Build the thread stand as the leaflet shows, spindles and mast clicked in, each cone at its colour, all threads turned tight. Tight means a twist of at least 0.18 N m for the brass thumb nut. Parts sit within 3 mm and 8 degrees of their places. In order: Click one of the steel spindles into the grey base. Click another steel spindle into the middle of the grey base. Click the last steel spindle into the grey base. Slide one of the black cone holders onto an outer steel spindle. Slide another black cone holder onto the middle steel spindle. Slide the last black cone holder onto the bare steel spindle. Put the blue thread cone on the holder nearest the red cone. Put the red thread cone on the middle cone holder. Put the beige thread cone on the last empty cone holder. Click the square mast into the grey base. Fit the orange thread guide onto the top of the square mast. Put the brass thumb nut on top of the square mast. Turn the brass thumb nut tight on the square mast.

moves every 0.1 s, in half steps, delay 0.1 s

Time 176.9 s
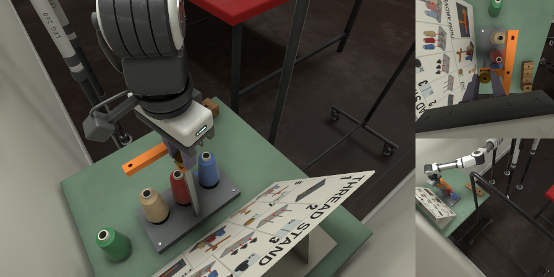C552 R482588306500600502426499568025e475530395

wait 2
R502502499500496500500
R502502499500474500500
R500504500500450500500
R500504500500436500500
R500504500500444500500
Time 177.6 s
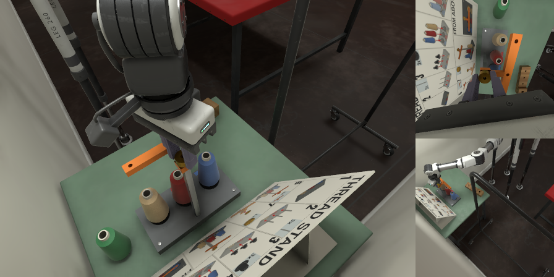C552 R482588306500600502413499550026e475530395

R502504499500504500500
R500504500500570500500
R500504500500608500500e507514502
R500504500501616502500
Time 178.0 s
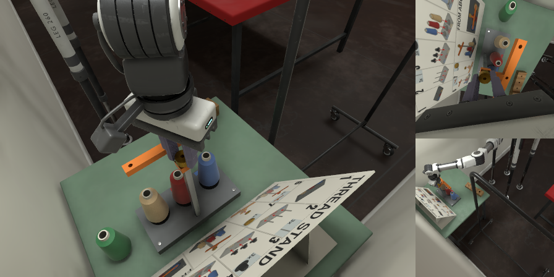C552 R482589306500600501422499562025e476532395

R500504500501618502500e506516500
R500504500501618502500
R500504500500618500500e506514500
R500504500500618500500
